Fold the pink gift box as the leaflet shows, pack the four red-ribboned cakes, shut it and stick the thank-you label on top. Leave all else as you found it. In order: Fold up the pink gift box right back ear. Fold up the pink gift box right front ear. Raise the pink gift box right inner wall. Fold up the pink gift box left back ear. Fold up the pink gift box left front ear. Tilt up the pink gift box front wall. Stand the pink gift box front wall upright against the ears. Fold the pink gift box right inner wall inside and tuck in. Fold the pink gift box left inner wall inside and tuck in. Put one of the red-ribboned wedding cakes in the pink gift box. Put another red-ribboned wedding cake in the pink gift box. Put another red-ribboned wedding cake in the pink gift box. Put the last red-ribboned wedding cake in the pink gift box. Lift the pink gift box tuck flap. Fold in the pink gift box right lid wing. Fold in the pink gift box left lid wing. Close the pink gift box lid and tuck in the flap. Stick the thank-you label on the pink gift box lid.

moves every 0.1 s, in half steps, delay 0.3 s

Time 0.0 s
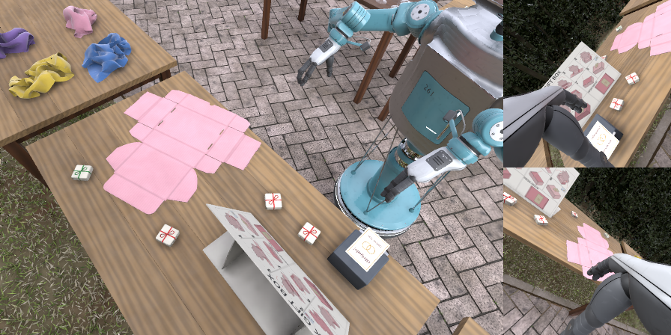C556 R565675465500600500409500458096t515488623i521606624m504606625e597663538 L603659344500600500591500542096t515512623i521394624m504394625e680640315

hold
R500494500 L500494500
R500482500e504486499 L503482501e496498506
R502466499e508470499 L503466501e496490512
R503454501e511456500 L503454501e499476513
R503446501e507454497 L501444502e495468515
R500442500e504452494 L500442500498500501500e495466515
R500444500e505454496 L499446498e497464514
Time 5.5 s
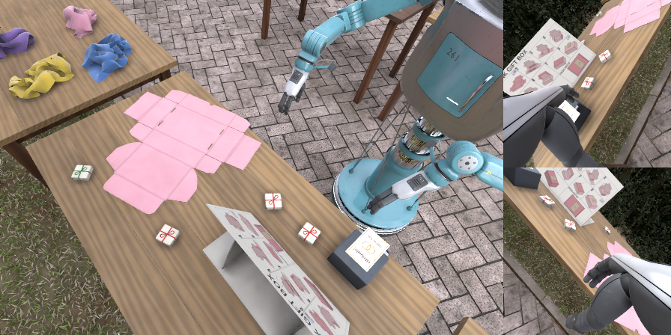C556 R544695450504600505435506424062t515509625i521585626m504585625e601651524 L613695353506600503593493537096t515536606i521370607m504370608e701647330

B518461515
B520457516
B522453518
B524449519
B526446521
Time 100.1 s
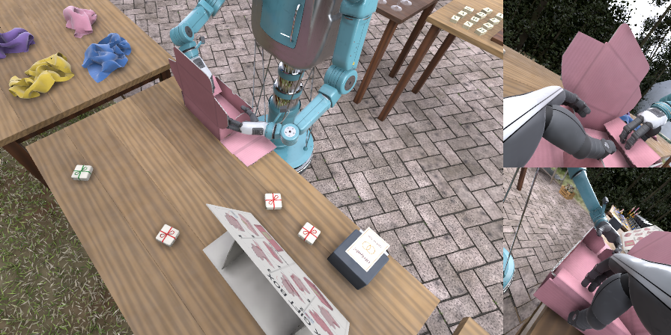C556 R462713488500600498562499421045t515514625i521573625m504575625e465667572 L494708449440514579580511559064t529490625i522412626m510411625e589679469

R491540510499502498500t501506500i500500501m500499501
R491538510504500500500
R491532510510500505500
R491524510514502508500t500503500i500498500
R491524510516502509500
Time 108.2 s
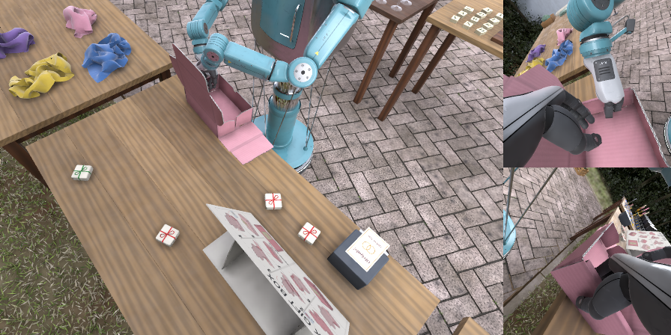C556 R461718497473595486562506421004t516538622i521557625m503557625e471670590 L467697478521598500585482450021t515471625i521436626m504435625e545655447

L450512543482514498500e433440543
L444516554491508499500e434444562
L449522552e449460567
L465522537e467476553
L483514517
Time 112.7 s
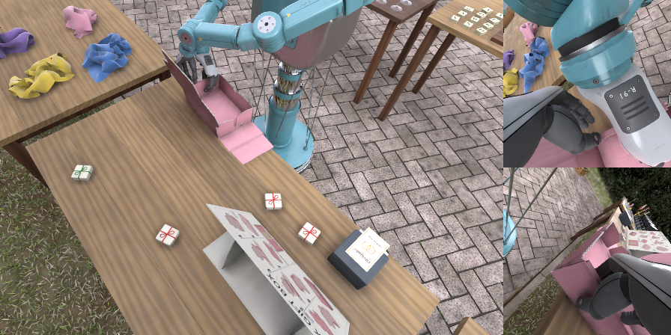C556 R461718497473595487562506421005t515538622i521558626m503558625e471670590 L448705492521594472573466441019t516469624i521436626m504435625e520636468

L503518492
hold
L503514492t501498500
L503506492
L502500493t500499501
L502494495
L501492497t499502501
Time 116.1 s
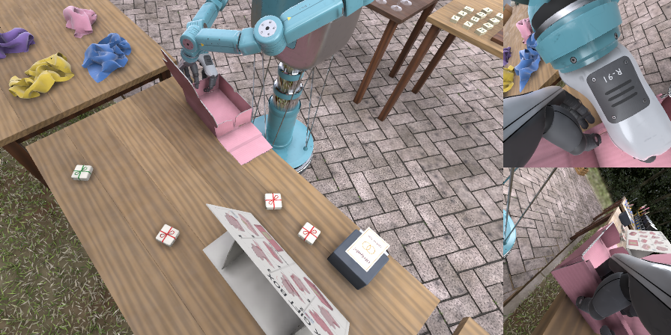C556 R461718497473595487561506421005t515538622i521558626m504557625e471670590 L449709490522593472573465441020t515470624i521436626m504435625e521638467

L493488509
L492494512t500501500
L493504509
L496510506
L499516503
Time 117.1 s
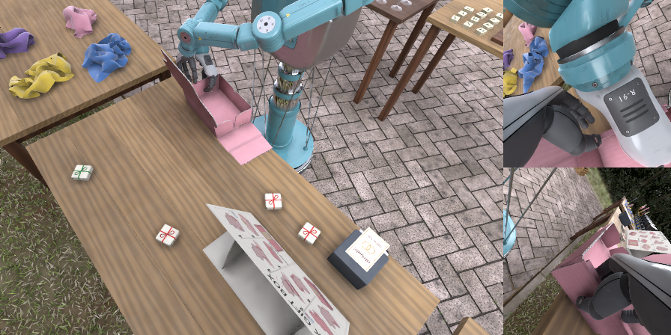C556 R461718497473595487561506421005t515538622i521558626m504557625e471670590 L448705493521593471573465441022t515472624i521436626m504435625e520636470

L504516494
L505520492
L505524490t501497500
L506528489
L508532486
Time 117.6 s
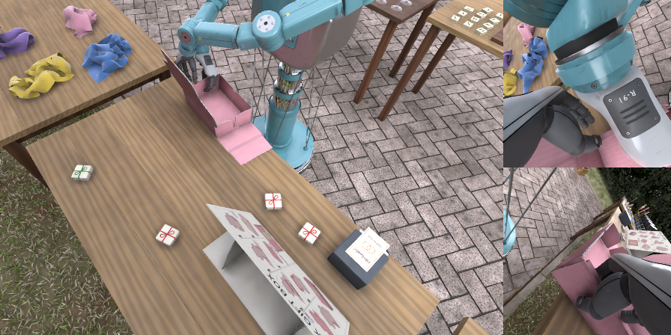C556 R461718497473595487561506421005t515538622i521558626m504557625e471670590 L448705493521593471573465441022t515473624i521436626m504435625e519636470

L509534486
L509538484t502496501
hold
Lt503495501
hold
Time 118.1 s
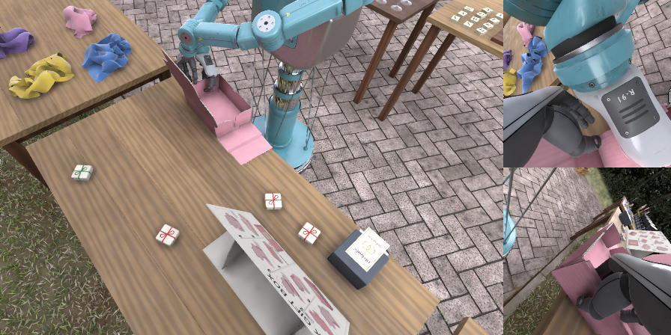C556 R461718497473595487561506421005t515538622i521558626m504558625e471670590 L448706493521593470573465441023t514473624i521436626m504435625e519636471

Lt503494500
Lt504494500
Lt504493500
hold
Rt501507498i500494498m500497499 Lt504493500
Rt500501500i500499500m500499500
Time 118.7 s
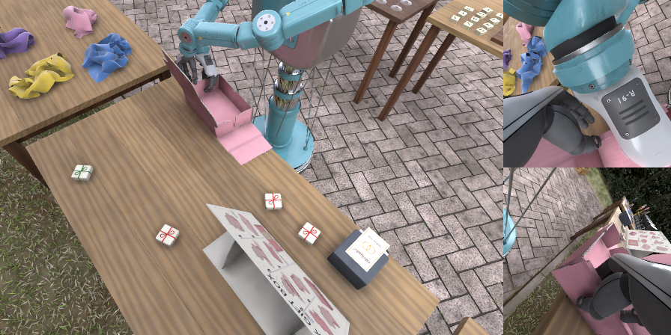C556 R461718497473595487561506421005t515538622i520558626m504558625e471670590 L448706493521593470573464441022t514473625i521436626m504435625e519636471

Rt500499500i500501500m500501500 Lt505493499
Rt500499500i500501500m500502500
Rm500501499
Ri500501500 Lt504493500
Lt504493500
Rt501500499
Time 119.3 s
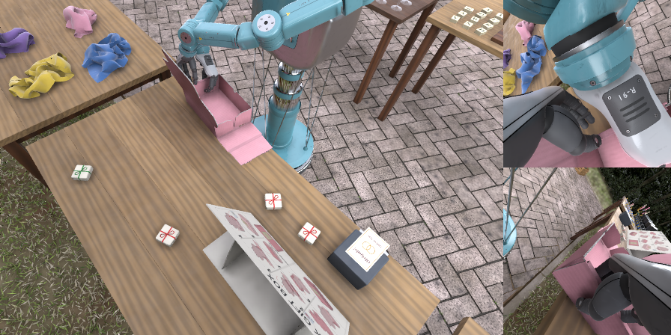C556 R461718497473595487561507421009t514536623i521560626m504560626e471670590 L448706492521593470573464441022t515472624i521436626m504435625e519636471

hold
Lt504492499
hold
hold
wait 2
R496502500
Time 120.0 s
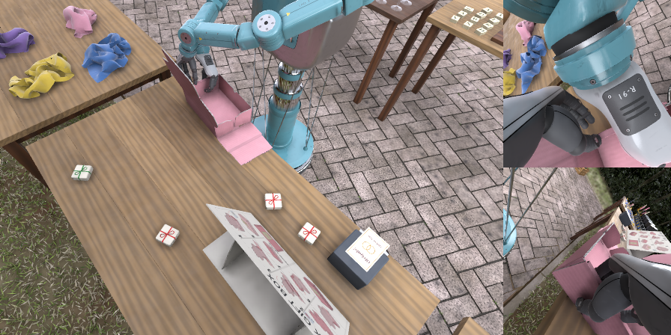C556 R461718497473595487561506421010t515536622i521561626m504560625e471670590 L448706492521593470573464441021t515471624i521436626m504435625e519636471

hold
hold
Rt500501500 Lt504492500
Rt500502500
hold
hold
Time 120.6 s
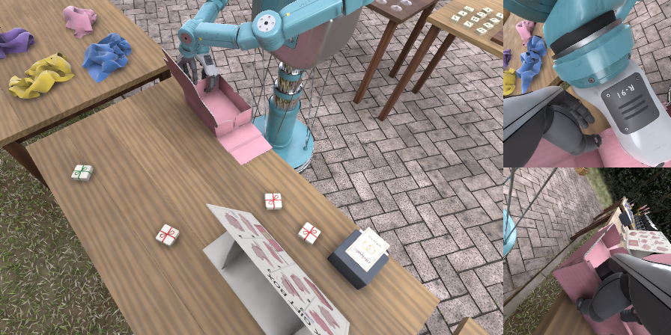C556 R461718497473595487562506421010t515536622i521561626m504560625e471670590 L448706492521593470573464441021t515471624i521436626m504435625e519636471

L506538489
Rt499501500 L505540492t504491499
hold
L506540489t505490498
Rt500501500 Lt505489498
Lt505488498
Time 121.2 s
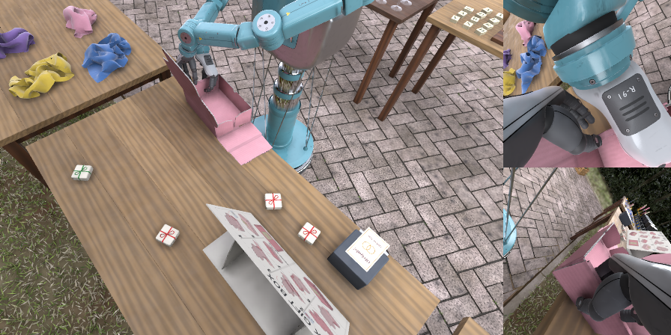C556 R461718498473595487561506421009t515537622i521561626m504560625e471670590 L448706493521593470573464441023t515473625i521436626m504435625e519636472

Lt505487498
hold
L506538489504498500500t506487498
Lt506486498
Rm501500500
Rm501500501 L506534489t506485498
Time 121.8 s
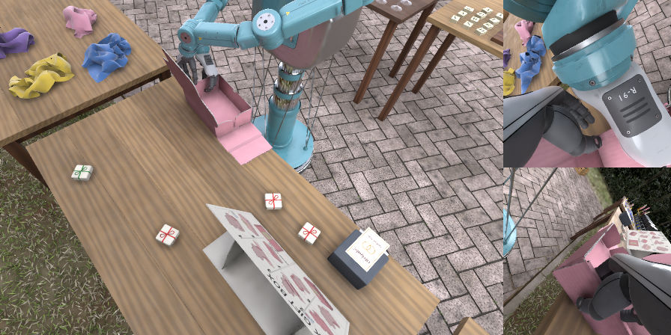C556 R461718498473595487561506421008t515537622i521561626m504560625e471670590 L448706493522593469572464441023t514473625i521436626m504435625e519636472

L507526491
L505518492t506485497
Rt500502500m499500499 L502510495
R497500499 L500504500e502498489
L499496503
L502486499t503492498
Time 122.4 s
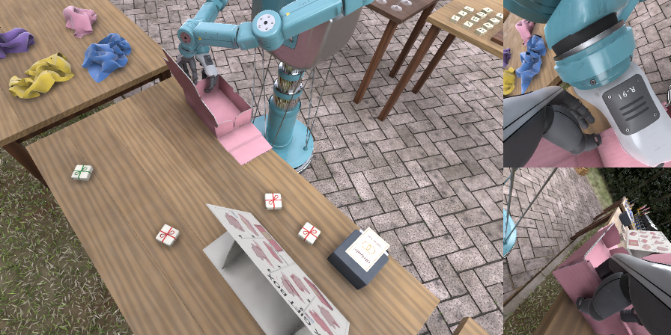C556 R461718497473595487562506421009t515537622i521561626m505560626e471670590 L448706492522593470573464442020t516470625i521436626m504435625e519636471

L505474496t501496499
Rt499497499i500505499m500506500 L509470486t498503501
Rt499488501i500510499m500510500 L517478476t496509502
Rt499486501 L524486467t496510502
Rt500490501i500505499 L526488467
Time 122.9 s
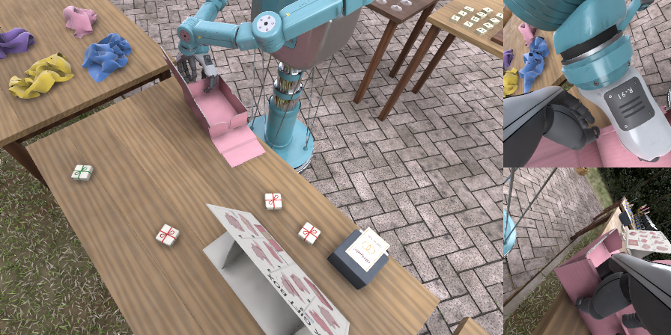C556 R461718497473595487561506421009t515538623i521562626m504560625e471670590 L448703492522593471573465441010t520460622i521436626m504435625e520635467

Rt501496501i501500500 L524490467
Ri500499500 L524490467t499502500e518494459
L518492474e513488467
L509496486
hold
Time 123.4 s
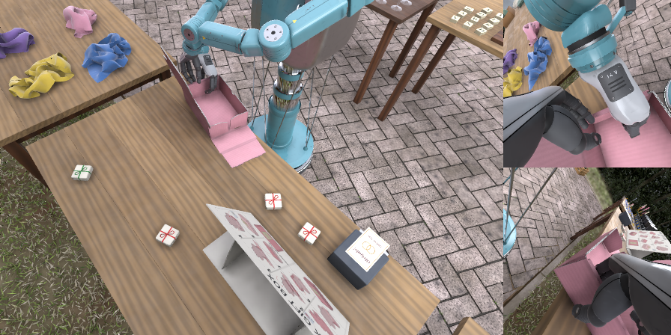C556 R461718497473595487562506421031t514524624i521571625m504570625e471670590 L454698485521593471573465441020t516470624i521436626m504435625e525635455

hold
hold
hold
R503500501
hold
hold
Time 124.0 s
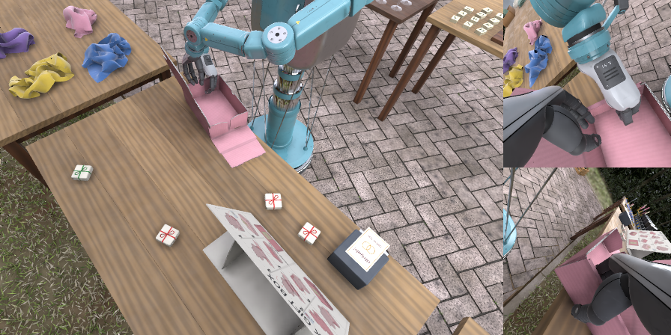C556 R461718497473595487561506421031t515524624i521570625m504570625e471670590 L456697481522593471573465441021t515471624i521436626m504435625e526634450

hold
Rt500503500i500498500m500497500 L537496484505492507500t500503500i500497500m500498500
Rt500505500i500496500m500495500 L575488467510484515500t500508500i500492500m500492500
R502500499t500505500i500496500 L599484456514480520500t500513500i500487500m500488500
Rt500505500i500495500m500495500 L599484456515480518500t500510500
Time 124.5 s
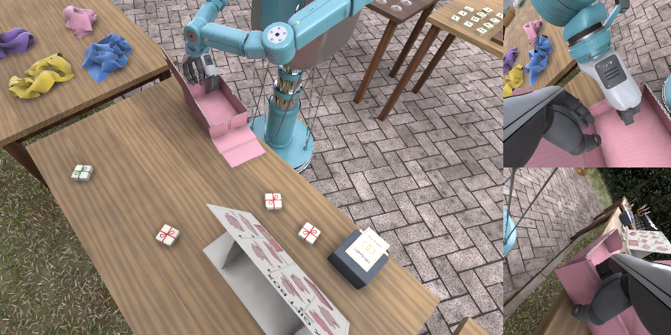C556 R461718498473595487561506421031t515524624i521570625m504570625e471670590 L456697481521593472573465442021t515471624i521436626m504435625e526634450

Rt500504500i500495500m500495500 L592486454515480518500
Rt500504500i500495500m500495500 L587486447515480518500
Rt500504500i500495500m500495500 L583490438515482518500
Rt500504500i500495500m500495500 L580492431515482518500e631488456
Rt500504500i500495500m500495500 L577494428513480518500
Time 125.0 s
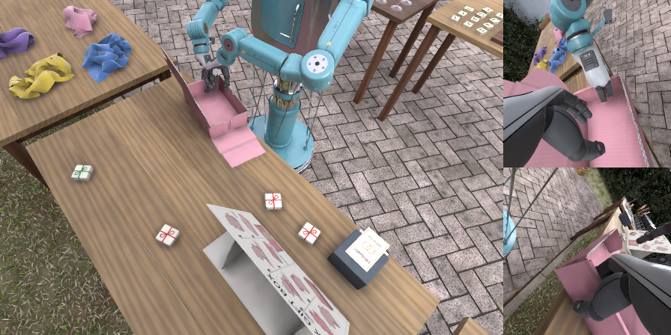C556 R461718498473595487562506421016t515531624i521563625m504562625e471670590 L480693470508599486587486453046t515484624i521422626m504423625e553639427

Rt500505500m500495500 L576494426513480517500
Rt500500499i501500500m500497500 L580494424513480517500
Rt501513496i500491497m501496498 L577494428513482517500
R500502500500492500500t503525489i499483492m501493495 L551496455508490510500
R498500501500484500500t504534483i498478489m501489493 L519498482503496503500
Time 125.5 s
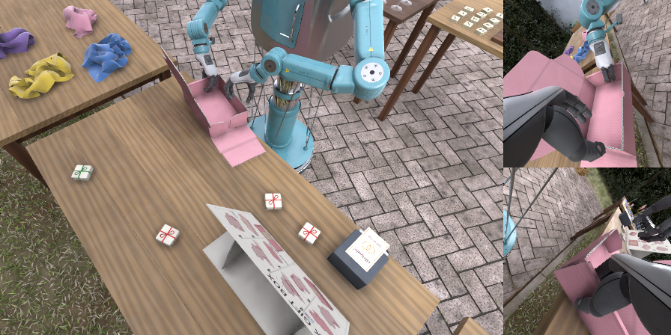C556 R461718498473595487562506421007t515535625i521558626m504556626e471670590 L500691453493600499595506468047t515484624i521422626m504423625e588636417

R498500501500480500500m500490495
R498500501500480500500t503532484i498478490 L498502501
R501500502500480500500
R501500502500480500500
R498500501500480500500
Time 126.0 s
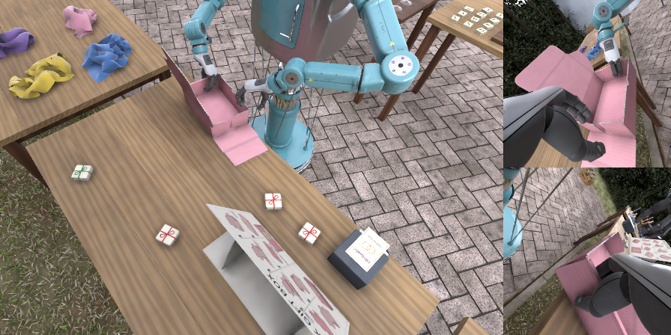C556 R461718498475595484569506428003t517538624i523557625m504554624e469669590 L508690445487599503596514476047t515484624i521422626m504423625e605630417

R498500501500482500500i499476489m502491495
hold
R500500500500496500500t501531484
hold
hold
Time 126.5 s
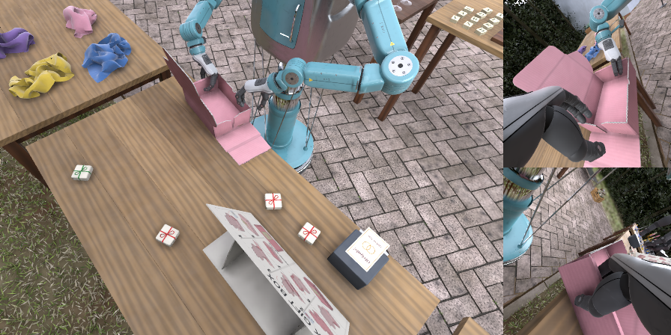C556 R461718498478595480580506440003t518538624i522558626m504554624e466667588 L508690445487599503596513476047t515484624i521422626m504423625e605630417

R501500502500496500500
R501500502500492500500
R501500502500490500500
R501500502501490502500
Rt499531484
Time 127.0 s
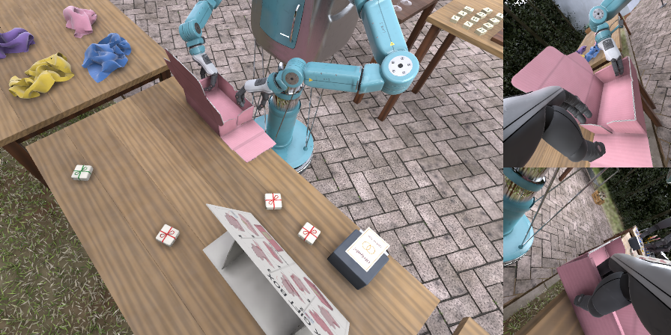C556 R461718498478595479581506442003t518538624i523558626m505554625e466666588 L508690445487599503596513475047t515484624i521422626m504423625e605630417

Rt499524490i497482492m500494497
Rt499508497i499494498m500498499
Rt500499500i500501500m500501500
Rt500499500i501501500m500501500
Rt500499500i501502500m500502500
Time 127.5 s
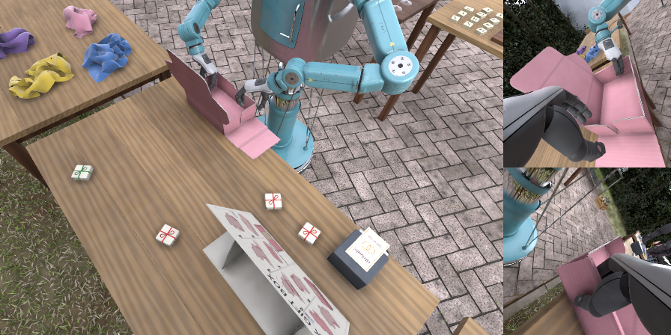C556 R461718498479595478584506446003t518538624i522558626m505554625e465666587 L508690445487599503596513475047t515484624i521422626m504423625e605630417

Rt500499500i500502500m500502500
Rt499495500i500505500m500506500
Rt498488500i500511499m500512500
Rt498490500i499508499
Rt498494500i498504500
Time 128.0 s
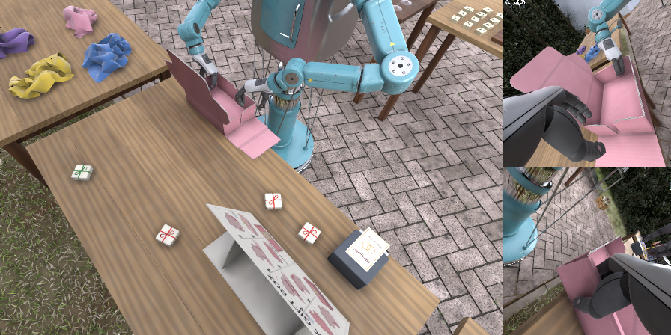C556 R461718498479595478584506447010t518535624i523561626m505557625e465666587 L508690445487599503596513475047t515484624i521422626m504423625e605630417

hold
Rt499500500i499499500m499501500
R500498500501502497500t499498500i500501500m499503500
R499480498502514495500t499497500i500503500m500504500
R499460498502528493500
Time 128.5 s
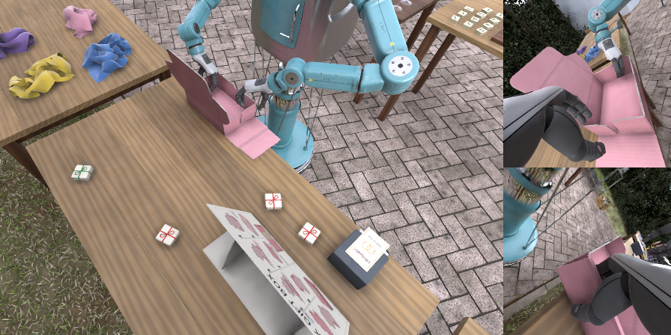C556 R461718498479595478584506447030t516524624i521570626m505568625e465666587 L508690445487599503596513475047t515484624i521422626m504423625e605630417

R501448497502536493500t500498500
R499444498503538490500
R499440498503538490500
R500438494503538490500
R505448481502538489500
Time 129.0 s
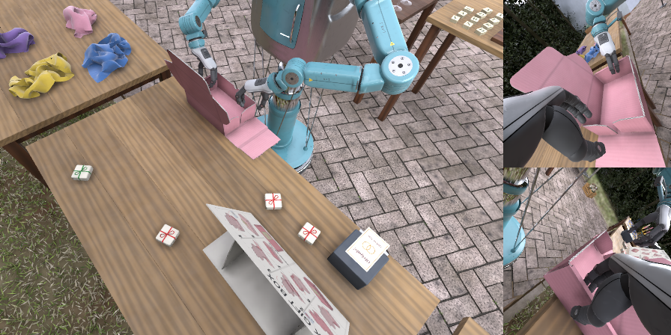C556 R461710498480597484572503431036t515522624i521572626m504572625e465666589 L508690445487599503596513475047t515484624i521422626m504423625e605630417

R510462466502538489500
R515478449502538489500
R518492440502536489500
R520504441502536489500
R519516448502538489500e540524448
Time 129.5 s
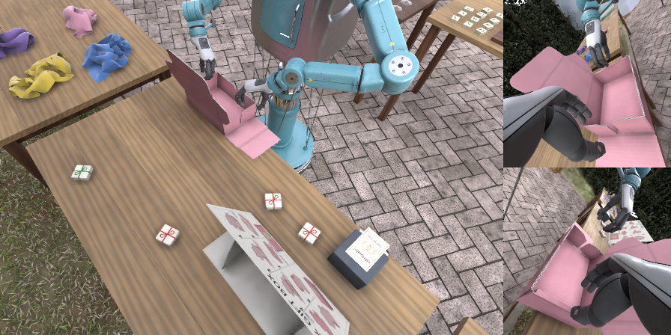C556 R462697493485599492545500411036t515521624i521572626m504572625e466667586 L508690445487599503596513475047t515484624i521422626m504423625e605630417

R515532460502538489500e546524463
R511546472502536489500e548522479
R509558484503536490500
R506566489503534490500
R504576494502522493500
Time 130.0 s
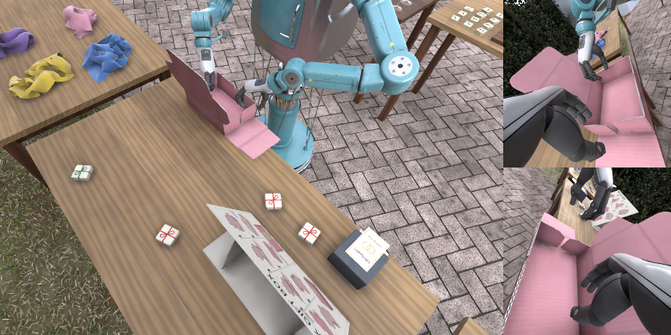C556 R467701480494600498513499401036t515521624i521572626m504572625e474672573 L508690445487599503596513475047t515484624i521422626m504423625e605631417

R503580497
R503564501
R501540502
R500528500
R500526500e495498504
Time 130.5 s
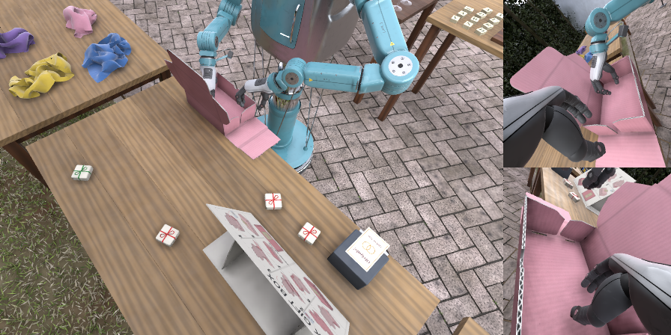C556 R469719478501600500493501400036t515521624i521572626m504572625e484676572 L508690445487599503596513475047t515484624i521422626m504423625e605630417

R499528503e493500505
Ri500502500e498502507
R500528506t500503500
Ri500503500
Rt500504500i499500500
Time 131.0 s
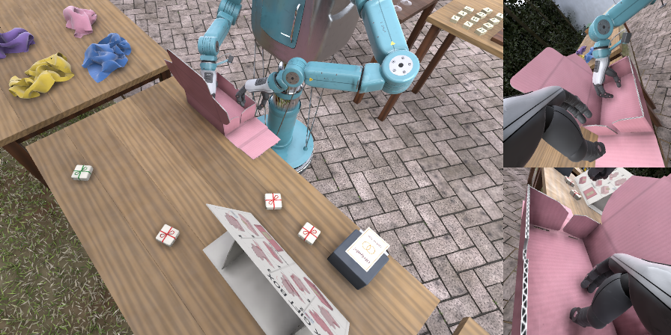C556 R469722478500600500493500400038t515519624i521570625m504572625e483676572 L508690445487599503596514475047t515484624i521422626m504423625e605630417

Rt501509499i500497500m500498500
Rt501514498i500493499m500496499 Le504522511
Rt501517497i500491498m500495499 Le512540521
Rt501516497i499492498 Le514548527
Rt501512498i500499500m500499500 Le511548528
Rt500499501i500510502m500505501 L497502497e510552531
Rt500499502m499506502 Le507554536
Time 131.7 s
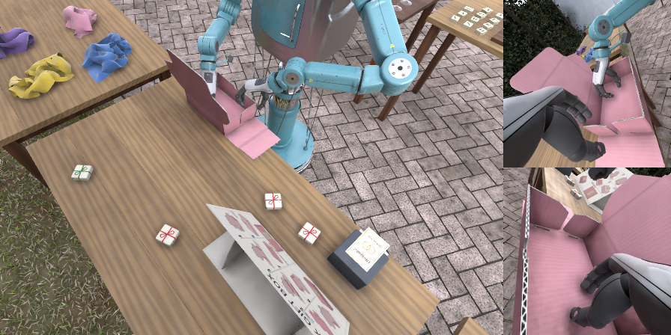C556 R469722478500600501493501400032t515521624i521566624m504569624e483676572 L508690445487599503596514475047t515484624i521422626m504423625e606635419

Ri500510502m499506502 Le504556539
R500528504498500501500i500508502m500505502 Le500560545
R500528506 Le496564551
Ri500505501 Le493564559
Rt499502501m500503501 Le486564563
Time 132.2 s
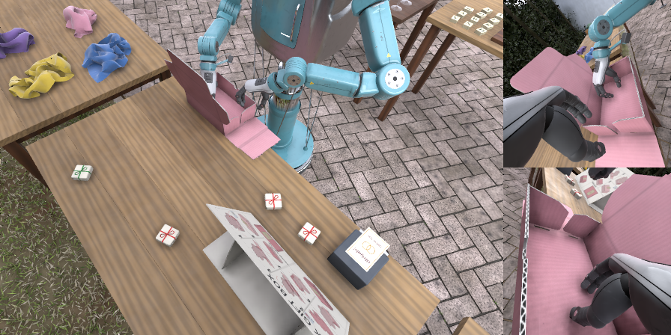C556 R469722478500600501493501400037t515519624i521570625m504572625e483676571 L508690445487599503596514475047t515484624i521422626m504423625e608648428

Le479562568
Rt499503500i501504500 Le472560571
Le465556576
Rm500501500 Le457550579
Rt499504499i500501500 Le456540570
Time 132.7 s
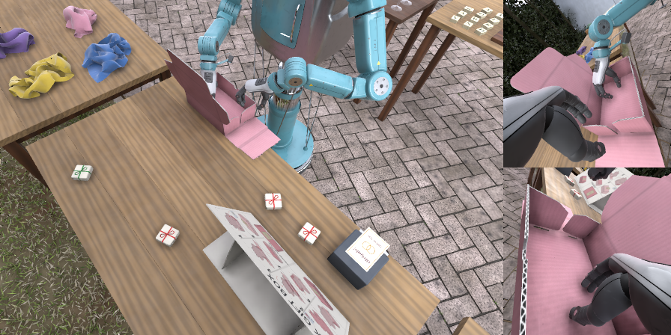C556 R469722478500600500493500400039t515520625i521574626m504574626e483676571 L508690445486599503596514475047t515484624i521422626m504423625e605664443

Ri500499500 L497502499
hold
Rt499505499i500498500m499500500
hold
Rt499506500i499497501
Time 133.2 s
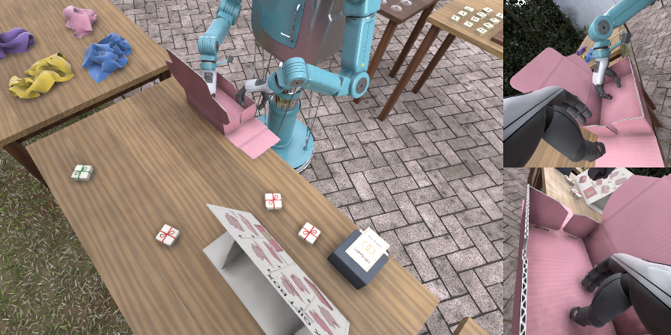C556 R469722478500600500493500400041t515519624i522576625m504574625e483676571 L508690445486599503596514475047t515484624i521422626m504423625e596675460

Rt499507500i499497500 L502500499502502499500
Ri499496500m500499500 L525502503509512496500e512496493
Rt499508500m501499500 L550504507516524492500e525490486
Rt500508500 L564504512521530492500
Rt500509499i500495499 L567508513523530493500
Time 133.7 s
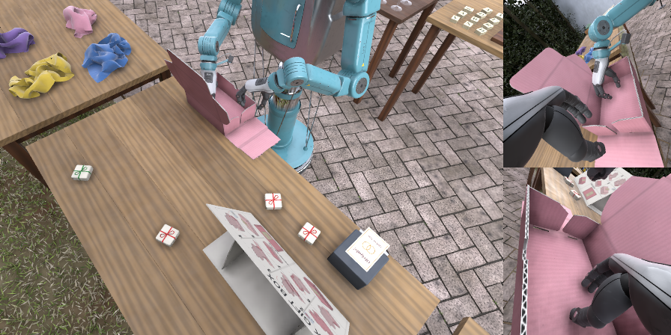C556 R469722477500600499493499400041t515519624i521575626m503574625e483676572 L509690446487599504596514474047t515484624i521422626m504423625e597675459

Rt500509499 L569518508526530496500
Rt500509499 L568528498526526501500
Rt500509499i500497500 L562536489522516507500
L554542486514504509500
L541534489503488514500
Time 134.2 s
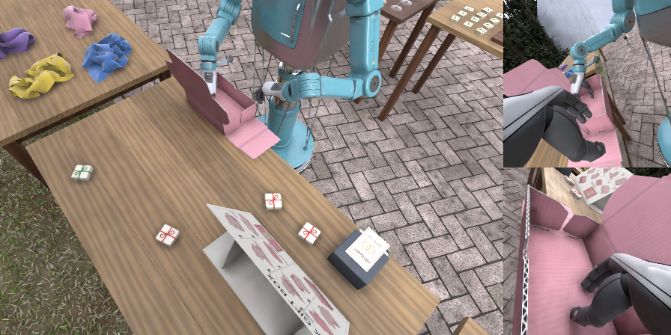C556 R469722478500600500493500400038t515520624i521572625m504573625e483676572 L527692449495597526587517453047t515484624i521422626m504423625e605672456

Rt500510499 L530526495494476517500e546506570
Ri501499500 L524520501490470519500
L524520501490468519500
Ri501500500 L524518501488468520500
Rt499510499 L524522501488468518500
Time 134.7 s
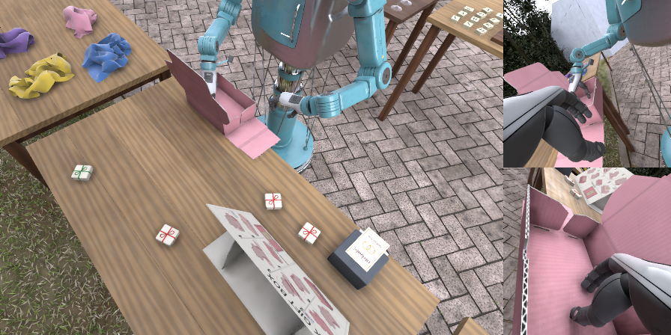C556 R469722478500600500493500400037t515520625i521571625m504573625e483676572 L538700447481594530586530460047t515484624i521422626m504423625e617671465

Rt499511499 L535530497488468513500
L544542492492470512500
Ri499500500 L540560487495480515500e515488546
L528576485499490520500e502498510
L514586482504500526500
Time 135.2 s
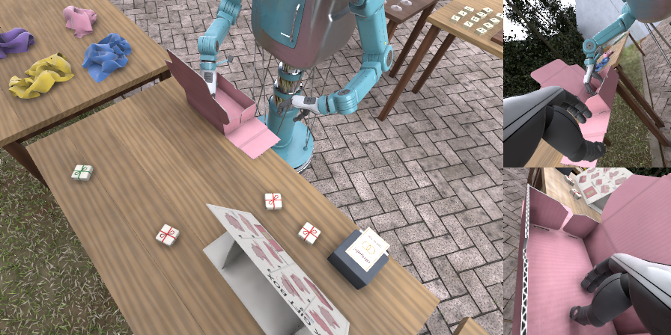C556 R469722478500600500493500400037t516521625i522572625m504573625e483676572 L545706447460591512589541482047t515484624i521422626m504423625e625670489

Rt499510498 L500590483506506532500
L492586484504510533500
L490582485505510530500
Ri500501500m499500500 L485572482506508526500
L473560480504506522500
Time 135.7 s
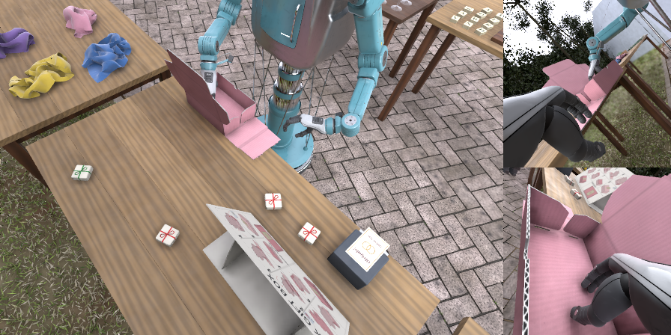C556 R469722478500600500493500400037t515521624i521572625m504573625e483676572 L550726443440579511578561486047t515484624i521422626m504423625e622672491

Ri501501501 L464538479503506514500
Rt500511499 L460518479503504507500
L460508479501504502500
Rm501500500 L458506480501504502500
Rt500505499 L466504483
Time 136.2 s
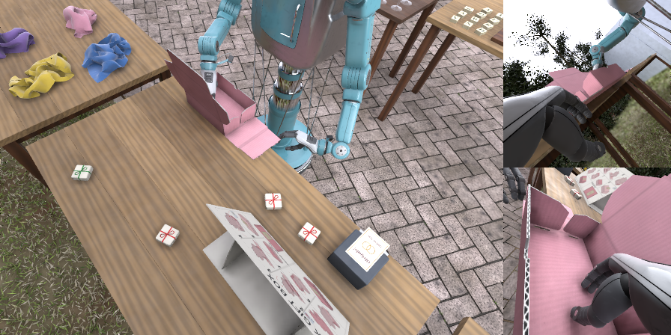C556 R469722478500600500493500400036t515521624i521572625m503572625e483676572 L543739439426564518562577484047t515484624i521422626m504423625e604677471

Rt500502500 L481502490m499499500
Rt499500500i501500500 L494502496501500497500
Rt499499500
Rt499497501 Lm500499500
Rt499496501
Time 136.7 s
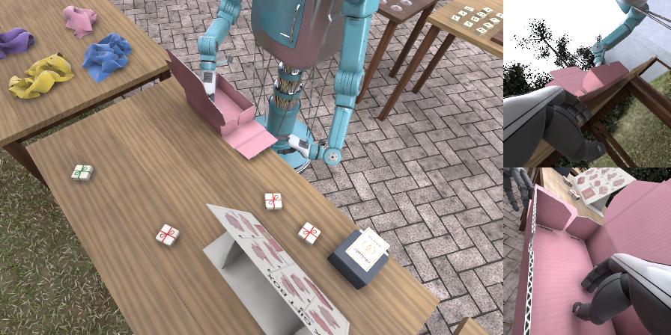C556 R468722477500600498493498400030t515528623i521573626m504572625e483676572 L536739435425563520560578483047t515484624i521422626m504423625e595676463

Rt499495501
Rt500493501i501499500 L498504501
Rt500492502
Rt500491502
Rt500491502
Rt501489502
Rt501488502
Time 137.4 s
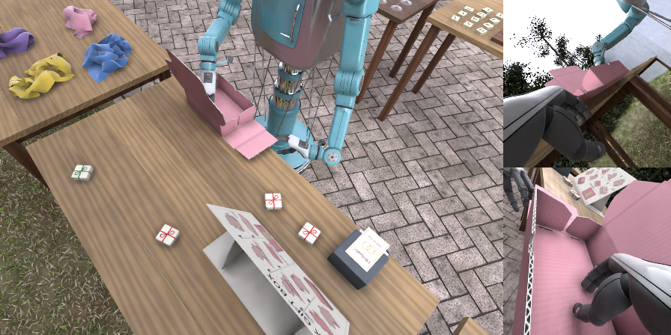C556 R468722477500600498493498400031t515527623i521572625m504572625e483676572 L536740436425563520561578483047t515484624i521422626m504422625e595676463

Rt501487502 L499496498
Rt501486502 L496476500500502500500
Rt501486502 L493456503501504502500
Rt501485502 L490446506501504502500
Rt501484502i500502501 L489444504501504502500
Rt502483502 L485442506501504502500
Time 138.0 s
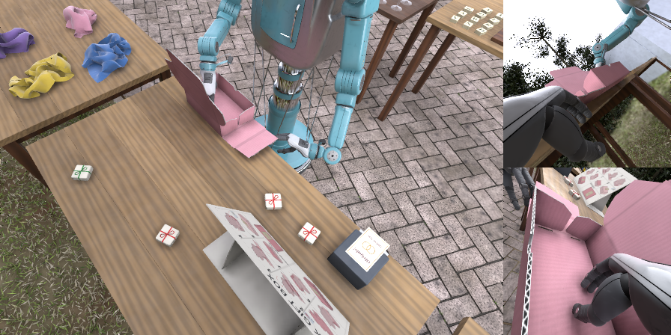C556 R468722477500600499493499400031t515526623i522571625m504572625e483676572 L535737436425563521560578483047t515484624i521422626m504422625e597677464

Rt502482502i499502501 L484444508501506502500
Rt502482502 L480446510501508502500
Rt502481502i499504500 L476448509501510502500t500502500i500499500m500498500
Rt503481502i500504500 L471452507501514502500
L465456505501518504500t500501500m500497500
